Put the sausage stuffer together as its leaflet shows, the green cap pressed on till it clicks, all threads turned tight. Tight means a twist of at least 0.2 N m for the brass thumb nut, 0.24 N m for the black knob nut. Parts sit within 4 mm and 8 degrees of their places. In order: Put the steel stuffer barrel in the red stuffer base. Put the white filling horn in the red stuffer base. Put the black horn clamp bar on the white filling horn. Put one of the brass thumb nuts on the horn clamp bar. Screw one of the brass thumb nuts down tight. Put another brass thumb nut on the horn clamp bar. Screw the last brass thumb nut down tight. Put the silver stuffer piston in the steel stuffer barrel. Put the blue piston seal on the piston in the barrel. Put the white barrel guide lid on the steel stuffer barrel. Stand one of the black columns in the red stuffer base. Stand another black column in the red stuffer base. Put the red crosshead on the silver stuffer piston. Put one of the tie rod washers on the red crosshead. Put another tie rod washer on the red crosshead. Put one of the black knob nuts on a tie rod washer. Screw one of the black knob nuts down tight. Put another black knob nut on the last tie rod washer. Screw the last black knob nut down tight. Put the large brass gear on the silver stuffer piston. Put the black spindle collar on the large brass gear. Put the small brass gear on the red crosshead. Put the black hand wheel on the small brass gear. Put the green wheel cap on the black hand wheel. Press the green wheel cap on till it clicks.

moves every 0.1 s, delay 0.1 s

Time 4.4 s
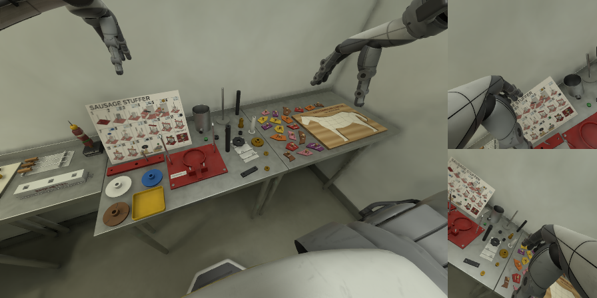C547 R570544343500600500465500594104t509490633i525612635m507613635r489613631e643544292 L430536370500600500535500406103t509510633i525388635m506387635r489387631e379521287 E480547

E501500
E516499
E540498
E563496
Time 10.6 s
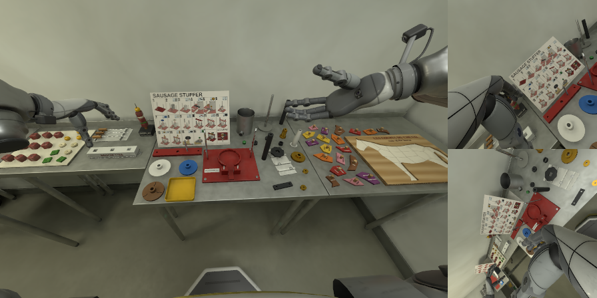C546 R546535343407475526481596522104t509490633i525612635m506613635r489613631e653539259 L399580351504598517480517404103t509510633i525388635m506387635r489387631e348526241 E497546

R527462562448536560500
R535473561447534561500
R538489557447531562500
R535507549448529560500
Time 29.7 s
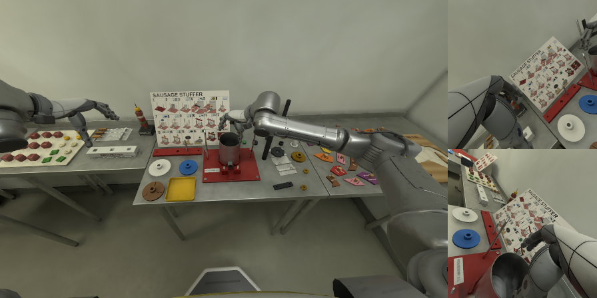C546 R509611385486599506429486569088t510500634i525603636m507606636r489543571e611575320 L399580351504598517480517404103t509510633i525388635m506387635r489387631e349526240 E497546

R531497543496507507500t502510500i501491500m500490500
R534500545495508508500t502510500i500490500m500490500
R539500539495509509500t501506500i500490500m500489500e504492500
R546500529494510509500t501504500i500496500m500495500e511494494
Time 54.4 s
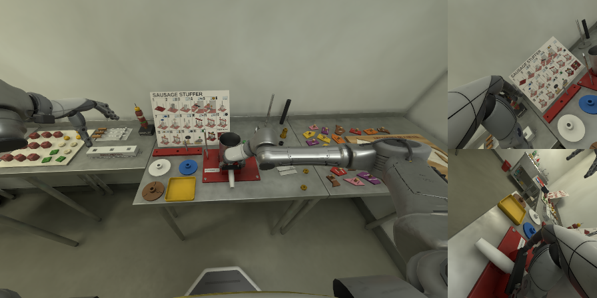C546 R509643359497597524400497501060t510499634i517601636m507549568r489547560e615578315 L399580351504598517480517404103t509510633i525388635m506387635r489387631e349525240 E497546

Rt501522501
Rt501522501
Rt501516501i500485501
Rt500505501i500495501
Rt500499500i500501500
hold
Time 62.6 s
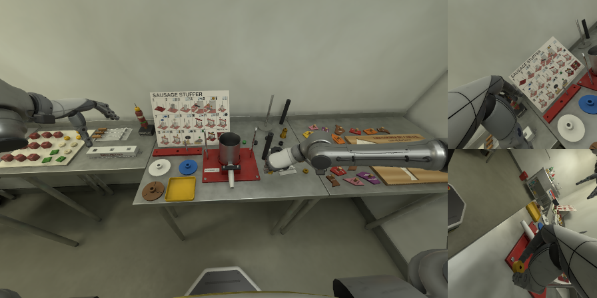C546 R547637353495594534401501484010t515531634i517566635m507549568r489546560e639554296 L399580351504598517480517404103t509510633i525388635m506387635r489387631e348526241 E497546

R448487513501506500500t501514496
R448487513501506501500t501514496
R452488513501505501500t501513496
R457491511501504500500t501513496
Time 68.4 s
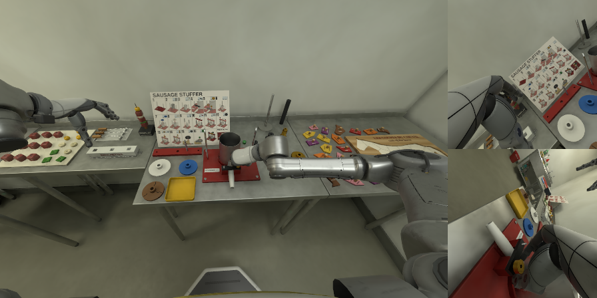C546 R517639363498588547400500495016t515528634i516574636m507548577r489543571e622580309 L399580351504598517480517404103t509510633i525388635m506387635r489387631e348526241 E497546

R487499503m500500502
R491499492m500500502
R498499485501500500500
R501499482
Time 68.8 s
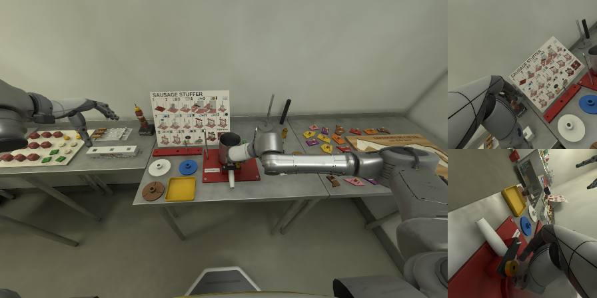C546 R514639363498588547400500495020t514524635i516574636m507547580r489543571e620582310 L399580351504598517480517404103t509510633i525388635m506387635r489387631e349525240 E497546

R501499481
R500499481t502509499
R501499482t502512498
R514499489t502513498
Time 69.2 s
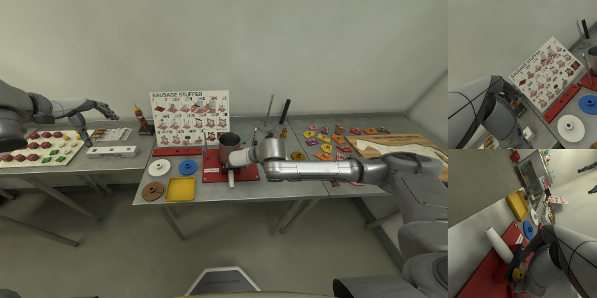C546 R514639357498588547400500495023t514521635i516574636m507547580r489543571e622584307 L399580351504598517480517404103t509510633i525388635m506387635r489387631e348525240 E497546

R526500498t502511498
R521500506t500501500
R509500512t500497501
R501499515t499496501
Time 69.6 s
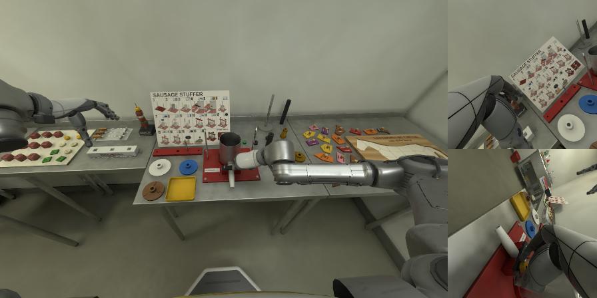C546 R521639357497588547400500495013t516532633i517574636m507547580r489543571e627580304 L399580351504598517480517404103t509510633i525388635m506387635r489387631e348526241 E497546

R501499518i499497499
R502500518i499492499
R500500516t500499500i500491498
R488499508i501491499e486500513
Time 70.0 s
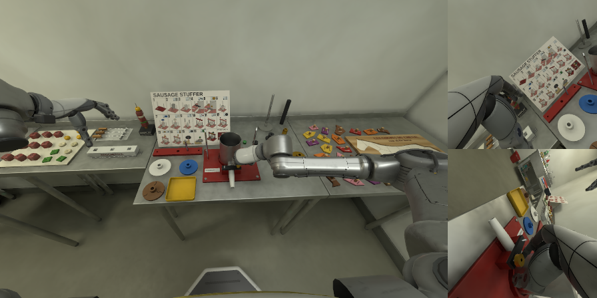C546 R521639364498588547400500495017t515529634i516576636m507547580r489543571e625578307 L399580351504598517480517404103t509510633i525388635m506387635r489387631e349526241 E497546

R475498499i500497499
R479499491i500501500
R492500486
R501499483
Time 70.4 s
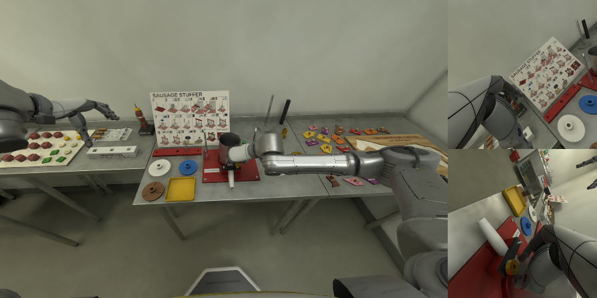C546 R514640364498588547400500495018t514525635i517572635m507547580r489543571e620581310 L399580351504598517480517404103t509510633i525388635m506387635r489387631e349526240 E497546

R502499480t501506499
R501499480t502509499
R502499482t502512498
R513499490t502513498
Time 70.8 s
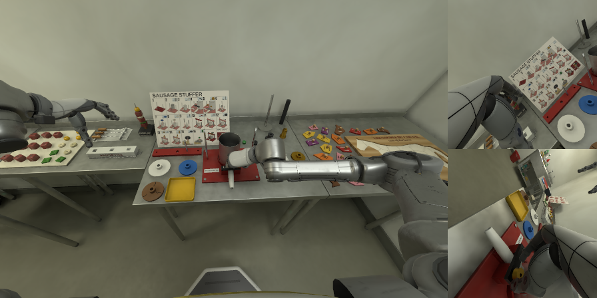C546 R514640357498588547400500495022t514522635i517572635m507548580r489543571e622583307 L399580351504598517480517404103t509510633i525388635m506387635r489387631e348526240 E497546

R525499498t502510498
R522499507t500500501
R509499512t499496501
R501500515
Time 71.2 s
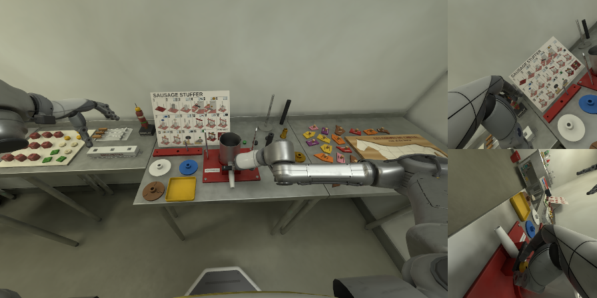C546 R521640358497588547400500495014t515531634i517575635m507548580r489543571e627579305 L399580351504598517480517404103t509510633i525388635m506387635r489387631e348526241 E497546

R501500518i499498500
R502500519t500499500i499494500
R500500517i499491499
R488500508i500491499
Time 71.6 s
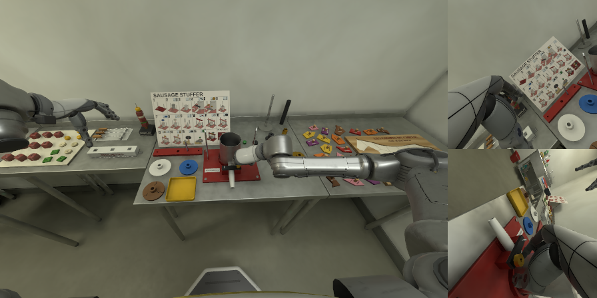C546 R521640364498588547400500495017t515529634i516576636m507547580r489543571e625577308 L399580351504598517480517404103t509510633i525388635m506387635r489387631e349526241 E497546

R475499499i500497499
R479499491i500501500
R492499486
R501499483
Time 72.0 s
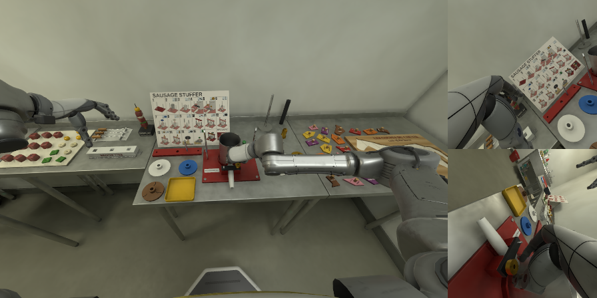C546 R514640364498588547400500495018t514525635i516572635m507547580r489543571e620581310 L399580351504598517480517404103t509510633i525388635m506387635r489387631e349526240 E497546

R502499480
R501499480t502509499
R502499482t502512498
R513498490t502513498
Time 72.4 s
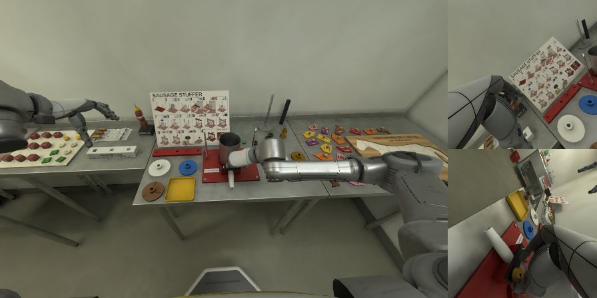C546 R514640357498588547400500495022t514522635i516572635m507548580r489543571e622584307 L399580351504598517480517404103t509510633i525388635m506387635r489387631e348526240 E497546

R525499498t502510498
R521500506t500500501
R509500512t499496501
R502499515
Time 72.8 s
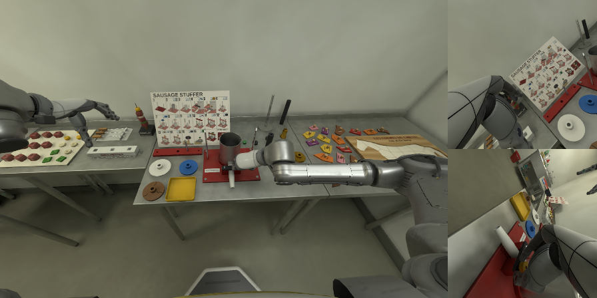C546 R521640358497588547400500495014t515531634i517575636m507548580r489543571e627580305 L399580351504598517480517404103t509510633i525388635m506387635r489387631e348526241 E497546

R501499518
R502500519i500493499
R500500516i500491499
R487500508i500491499
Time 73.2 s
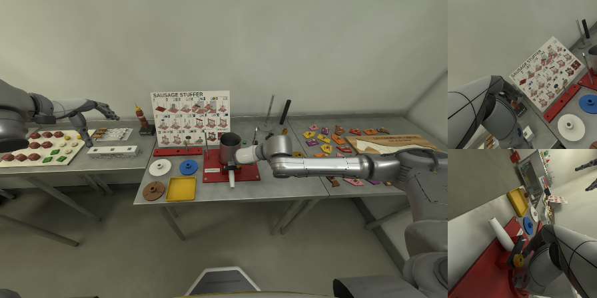C546 R521640364498588547400500495017t515529634i516576636m507547580r489543571e625577308 L399580351504598517480517404103t509510633i525388635m506387635r489387631e349526241 E497546

R475499499i500497499
R480499491i500501500
R493499486
R500499483
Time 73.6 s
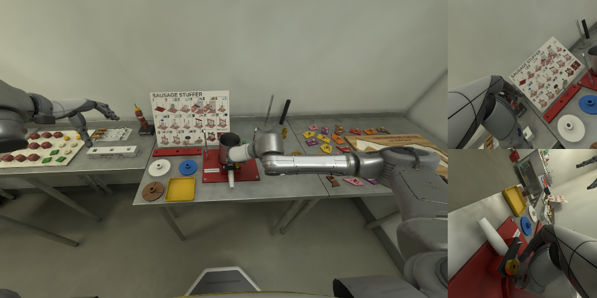C546 R514640364498588547400500495018t514525635i516572635m507547580r489543571e620582310 L399580351504598517480517404103t509510633i525388635m506387635r489387631e349526240 E497546

R501499480
R501499480t502509499
R502499482t502512498
R514498490t503513498
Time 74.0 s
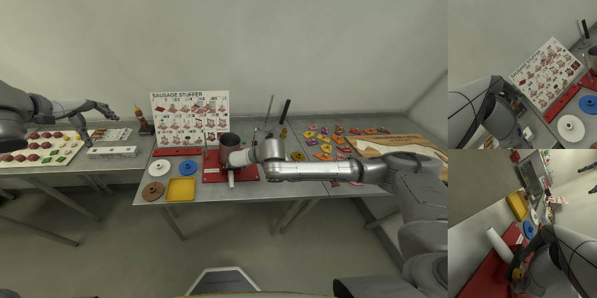C546 R514640357498588547400500495022t514522635i516572635m507548580r489543571e622584307 L399580351504598517480517404103t509510633i525388635m506387635r489387631e348526240 E497546

R525499498t502510498
R521500507t500501500
R509500512t500496501
R502499515
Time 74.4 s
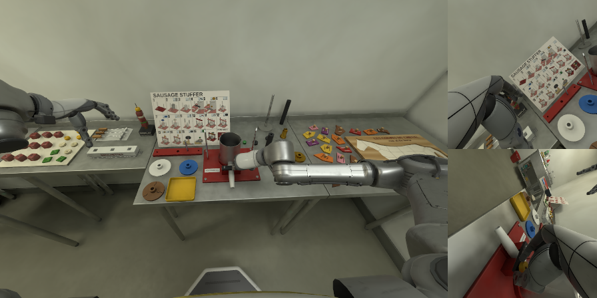C546 R521640357497588547400500495012t516532633i517574636m507548580r489543571e627580304 L399580351504598517480517404103t509510633i525388635m506387635r489387631e348526241 E497546

R501499518
R502500519i499493499
R500500517t500499500i500491499
R487500508i500491499
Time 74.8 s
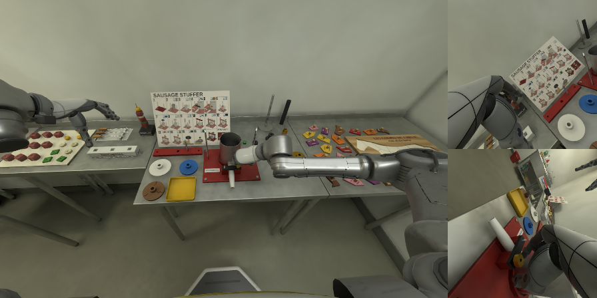C546 R521640364498588547400500495017t515529634i516576636m507547580r489543571e625578308 L399580351504598517480517404103t509510633i525388635m506387635r489387631e349526241 E497546

R475499499i500497499
R480499491i500501500
R492498486
R500499483
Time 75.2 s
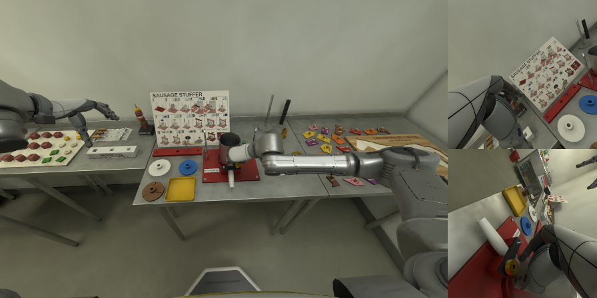C546 R514640364498588547400501495018t514525634i516572635m507547580r489543571e620582310 L399580351504598517480517404103t509510633i525388635m506387635r489387631e349526240 E497546

R502499481t501505499
R501499480t502509499
R499499481t502512499
R499499489t502513498
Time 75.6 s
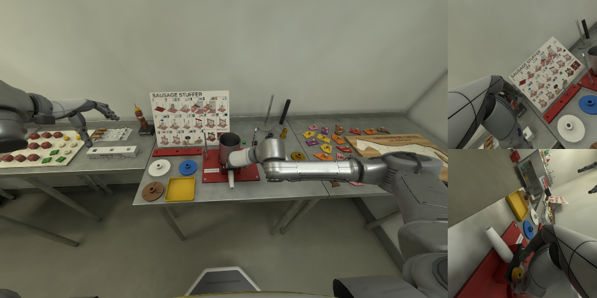C546 R514640357498588547400500495022t514521635i517572635m507548580r489543571e621584307 L399580351504598517480517404103t509510633i525388635m506387635r489387631e348526240 E497546

Rt502512498
Rt501504499
hold
R502499499
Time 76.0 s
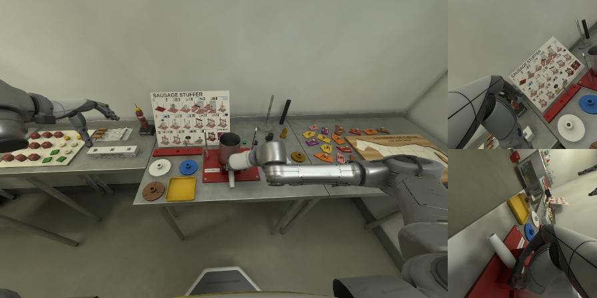C546 R514640355498588547400500496015t515529634i517572635m507548580r489543571e622585307 L399580351504598517480517404103t509510633i525388635m506387635r489387631e348526241 E497546

R515499500
R526499501
R521499506t500498501
R509500511t500497501
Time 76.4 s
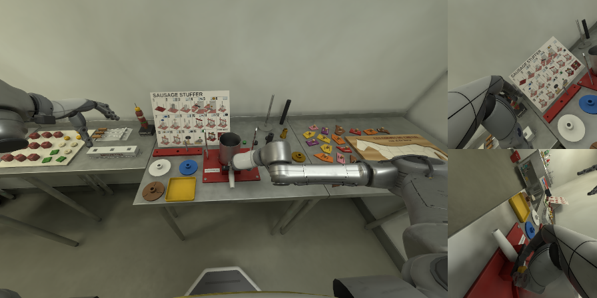C546 R521640356498588547400500496012t516532633i517572635m507548580r489543571e627580303 L399580351504598517480517404103t509510633i525388635m506387635r489387631e349526240 E497546

R502500516
R500500519t500498500
R501500520i499493499
R500500516i499491499
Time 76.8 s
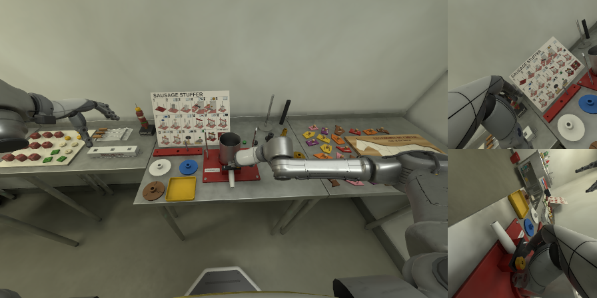C546 R521640362498588547400500495019t515529634i516579636m507548580r489543571e626578307 L399580351504598517480517404103t509510633i525388635m506387635r489387631e349526241 E497546

R488499507i500492499e486501513
R475498499i500498499
R479499491i500501500
R492499486
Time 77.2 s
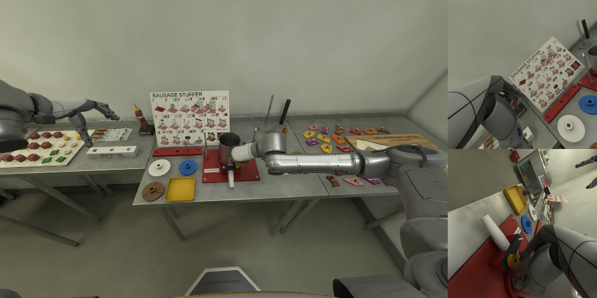C546 R514640365498588547400500495015t515528634i516571635m507547580r489543571e619580311 L399580351504598517480517404103t509510633i525388635m506387635r489387631e348526240 E497546

R501499483
R502500480t501506499
R501499480t502510499
R502499482t502512499
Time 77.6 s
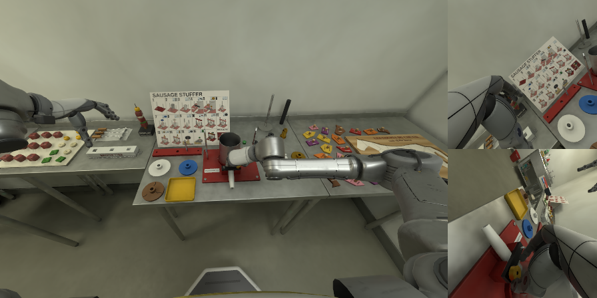C546 R514640358498588547400500495024t513519635i516573635m507547580r489543571e621583308 L399580351504598517480517404103t509510633i525388635m506387635r489387631e348525240 E497546

R514499490t502513498
R525500498t502510498
R521500506t500501500
R509499512t499496501
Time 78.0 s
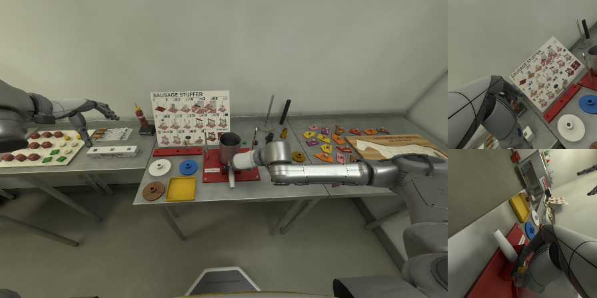C546 R521640356498588547400500495011t516533633i516573635m507547580r489543571e628580304 L399580351504598517480517404103t509510633i525388635m506387635r489387631e349526241 E497546

R502499515
R501500518
R501500519i500493499
R500500516t500499500i500491499
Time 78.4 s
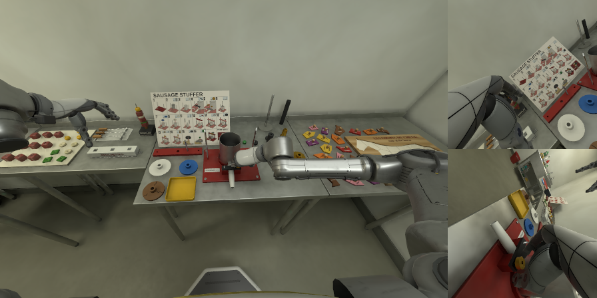C546 R521640362498588547400500495018t515529634i516580636m507548580r489543571e626577307 L399580351504598517480517404103t509510633i525388635m506387635r489387631e349526241 E497546

R488499508i500491499
R475499499i500497499
R479499491i500501500
R492499486
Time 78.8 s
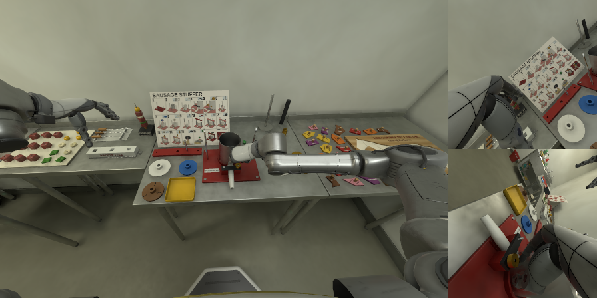C546 R514640365498588547400500495015t515528634i516571635m507547580r489543571e619581311 L399580351504598517480517404103t509510633i525388635m506387635r489387631e348526240 E497546

R501499483
R502499480t501505499
R501499480t502509499
R502499482t502512498
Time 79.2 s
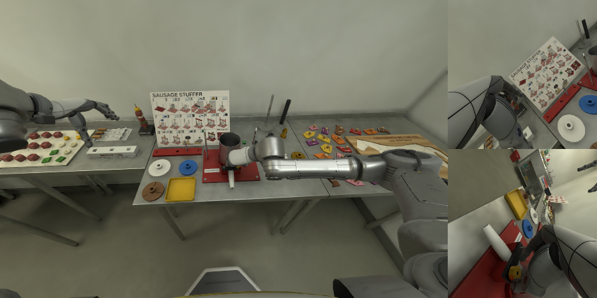C546 R514640358498588547400500495024t513519635i517572635m507548580r489543571e621583308 L399580351504598517480517404103t509510633i525388635m506387635r489387631e348525240 E497546

R514499490t502513498
R525499498t502510498
R521500507t500500501
R509500512t499496501
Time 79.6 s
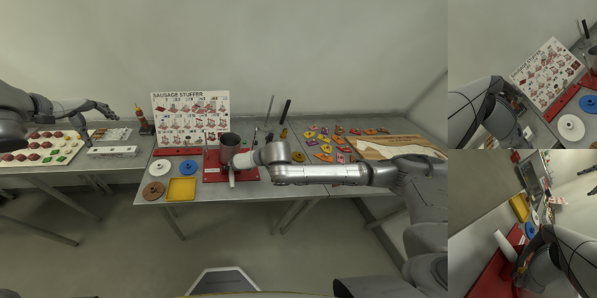C546 R521640356498588547400500495011t516533633i517572635m507548580r489543571e627580304 L399580351504598517480517404103t509510633i525388635m506387635r489387631e349526241 E497546

R502499515
R501500518
R502500519i499493499
R500500516i500491499
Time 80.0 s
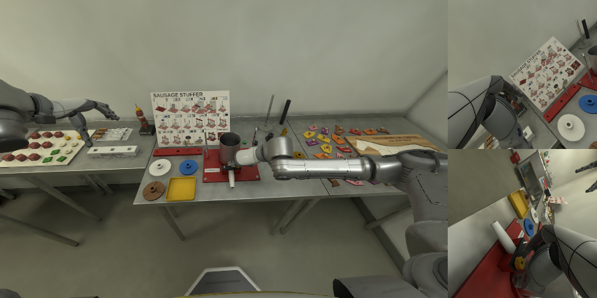C546 R521640362498588547400500495019t515529634i516579636m507548580r489543571e626578307 L399580351504598517480517404103t509510633i525388635m506387635r489387631e349526241 E497546

R488499508i500491498
R475499499i500498499
R479499491i500501500
R492499486
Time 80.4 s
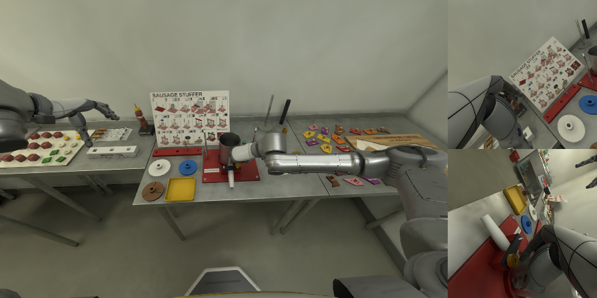C546 R514640365498588547400500495015t515528634i516571635m507547580r489543571e619581311 L399580351504598517480517404103t509510633i525388635m506387635r489387631e348526240 E497546

R501499483
R502499480i500501500
R501499480t502509499
R502499482t502512498
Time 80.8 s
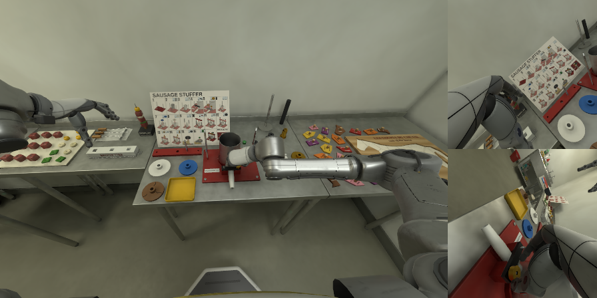C546 R514640358498588547400500495024t513519635i517573635m507547580r489543571e621583308 L399580351504598517480517404103t509510633i525388635m506387635r489387631e348525240 E497546

R514499490t502513498
R525499498t502510498
R521500506t500500501
R509500512t499496501
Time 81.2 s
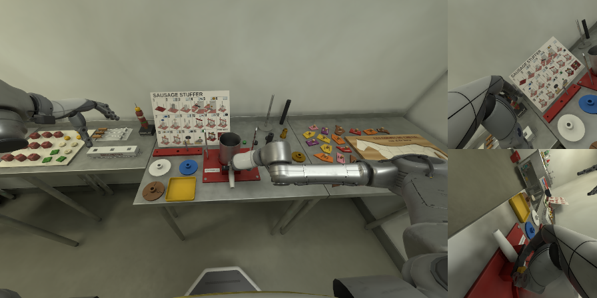C546 R521640356498588547400500495011t516533633i517573635m507548580r489543571e628580304 L399580351504598517480517404103t509510633i525388635m506387635r489387631e349526241 E497546

R501499515
R501499518
R502500519i499493500
R500500516i499491499
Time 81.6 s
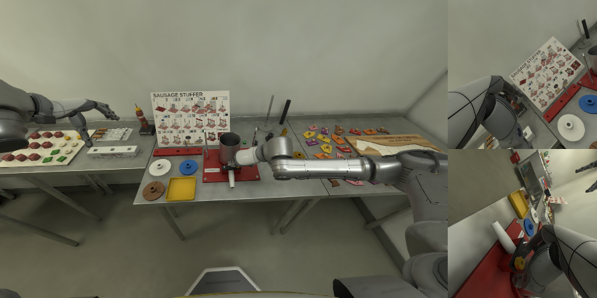C546 R521639362498588547400500495019t515529634i516580636m507548580r489543571e626578307 L399580351504598517480517404103t509510633i525388635m506387635r489387631e349526241 E497546

R487500508i500491499
R475499499i500497499
R480499491i500501500
R492499486
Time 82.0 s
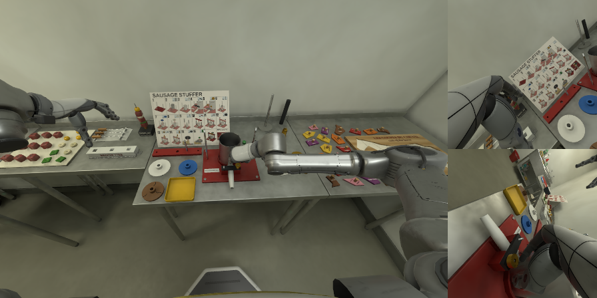C546 R514640365498588547400500495015t515528634i516571635m507547580r489543571e619581311 L399580351504598517480517404103t509510633i525388635m506387635r489387631e348526240 E497546

R501499483
R502499480
R501499480t502509499
R502499481t502512498
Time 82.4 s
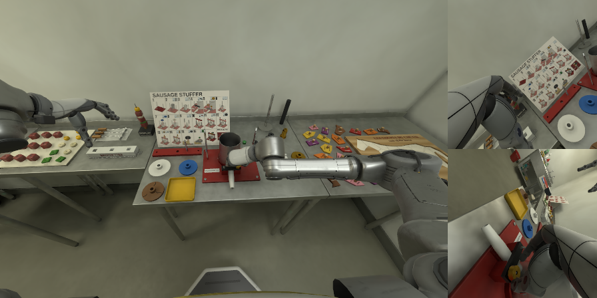C546 R514640359498588547400500495025t513519635i516572635m507547580r489543571e621583307 L399580351504598517480517404103t509510633i525388635m506387635r489387631e348525240 E497546

R514498490t502513498
R525500498t502510498e518484489
R521500507t500501500
R509499513t499496501
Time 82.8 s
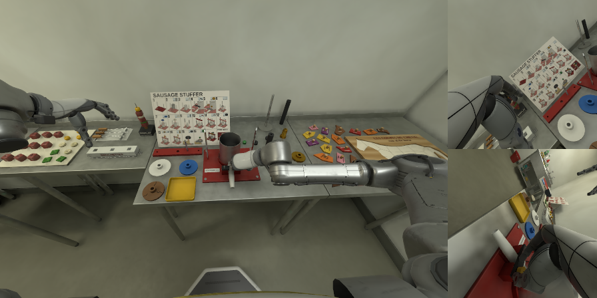C546 R521640357498588547400500495011t516533633i516573635m507548580r489543571e627579304 L399580351504598517480518404103t509510633i525388635m506387635r489387631e349526241 E497546

R502500515
R501500518
R502500522
R501501521i499492499
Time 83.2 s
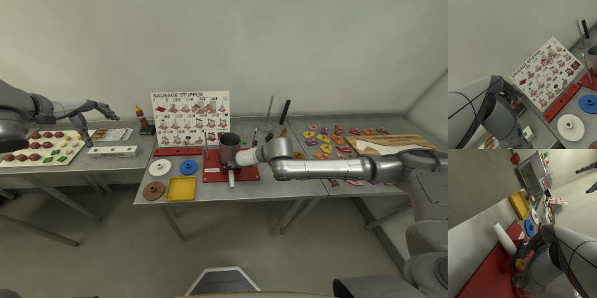C546 R521640362497588547400500495019t515529634i516580636m507548580r489543571e626577308 L399580352504598517480518404103t509510633i525388635m506387635r489387631e349526242 E497546

R488500510i500491499
R475498498i500498500
R480497490
R492498485i500501500
